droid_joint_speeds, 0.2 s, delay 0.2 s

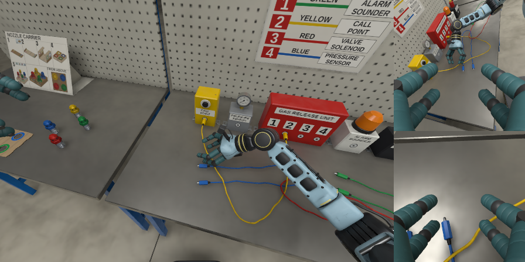R joints 24 32 -35 101 76 -59 46, 495 -33 941, 22 78 -59, 96 -28 -1, 51, tips 19 -34 131, 19 33 131, -19 34 131, -19 -34 131. L joints 18 57 37 112 -50 107 -145, 340 308 1280, 18 -87 -46, -93 0 -36, 51, tips 19 33 131, 19 -33 131, -19 -33 131, -19 33 131. Torso joints 757. Base. Head 0 48. Camera 132 1 1456, 67 0 -74, 0 -100 0

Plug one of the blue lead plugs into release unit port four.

[0.02, -0.03, 0.01, -0.13, 0.20, -0.15, -0.31, 0.55, 0.000, 0.000, 0.000, 0.000, 0.000, 0.000, 0.000, 0.000, 0.000, 0.000, 0.000, 0.000, 0.00, 0.00, 0.00, 0.00, 0.00, 0.00, 0.00, 0.54, 0.000, 0.000, 0.000, 0.000, 0.000, 0.000, 0.000, 0.000, 0.000, 0.000, 0.000, 0.000, 0.000, 0.000, 0.000, 0.00, 0.00, 0.00]
